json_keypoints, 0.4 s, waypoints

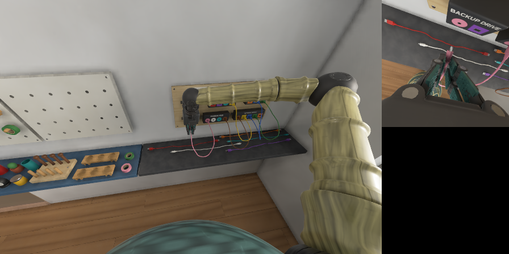R 687 -79 939, 19 1 -98, 4 -100 0, 11. Base. Camera 134 -11 1433, 76 -10 -65, -13 -99 0
{"arm": {"points": [665.0, -81.0, 1056.6, 686.8, -63.7, 938.8, 688.2, -95.0, 938.7]}, "base": [0.0, 0.0, 0.000]}

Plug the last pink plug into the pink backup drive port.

{"arm": {"points": [697.0, -83.0, 1054.1, 719.1, -71.8, 936.3, 719.5, -91.8, 936.2]}, "base": [-0.1, 0.0, 0.000]}
